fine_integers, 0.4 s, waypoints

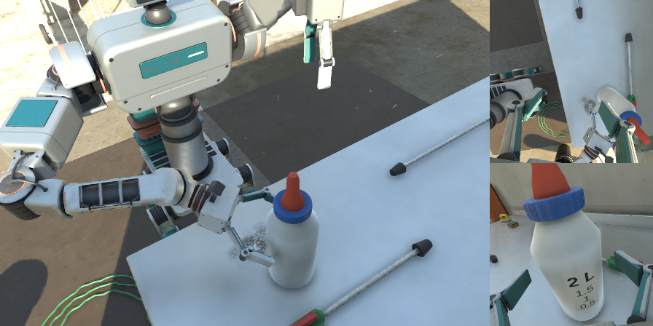R 748 -21 944, 69 64 -34, 68 -73 -1, 144. L 590 182 1203, 0 0 -100, 92 -39 0, 104. Camera 1130 -277 1598, -65 32 -69, 50 86 -8
74785,-2107,94436,-21200,-8232,-14795,14355,58977,18176,120281,-26187,-17324,-71,10390

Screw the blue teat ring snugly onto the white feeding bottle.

68163,-7976,97748,-21184,-8264,-14783,14353,58969,18175,120286,-26185,-17323,-84,10386
